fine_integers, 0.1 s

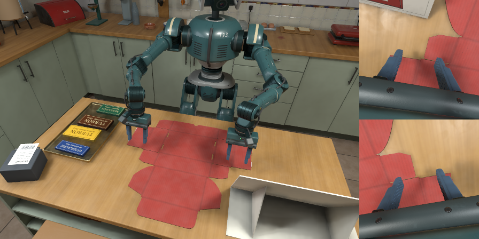R 646 -211 83, 18 -1 -98, 0 -100 1, 61. L 647 215 86, 19 -1 -98, 0 -100 1, 59. Base. Camera 1299 158 778, -75 -21 -63, -27 96 0
64562,-21080,8291,31192,-40,2873,6099,64660,21524,8640,31159,71,3040,5919,0,0,0

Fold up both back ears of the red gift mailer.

64555,-21077,7643,31128,-34,2979,2549,64659,21523,7991,31161,67,3043,2369,-1,-9,0
